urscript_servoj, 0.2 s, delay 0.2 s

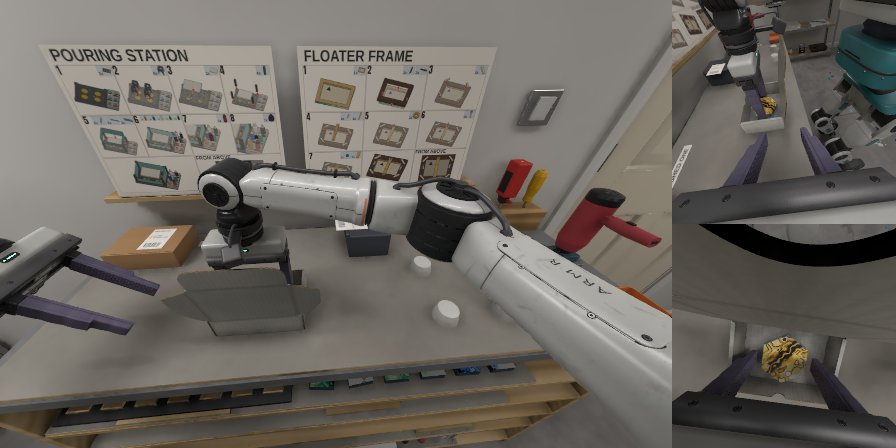R joints 90 -4 -85 67 88 -94 -103, 477 74 889, 0 0 -100, 12 99 0, 98. L joints 106 70 -110 89 146 -79 -86, 437 257 966, -10 -76 -64, -99 12 0, 60. Torso joints 302. Base. Head -12 35. Camera 156 -18 1288, 80 -16 -58, -20 -98 0
servoj([1.5658, -0.0658, -1.4901, 1.1652, 1.5335, -1.6462, -1.7969]) # right
rq_move(60) # right
servoj([1.8551, 1.2223, -1.9182, 1.5549, 2.5405, -1.3779, -1.5065]) # left
rq_move(135) # left
set_torso([0.302])
set_base([0.000, 0.000, 0.0000])
set_head([-0.2009, 0.6190])

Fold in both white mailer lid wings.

servoj([1.6440, 0.0616, -1.4014, 1.3009, 1.5934, -1.7561, -1.7094]) # right
rq_move(140) # right
servoj([1.8524, 1.2228, -1.9192, 1.5566, 2.5399, -1.3740, -1.5093]) # left
set_torso([0.305])
set_base([0.000, 0.000, 0.0001])
set_head([-0.1997, 0.6190])
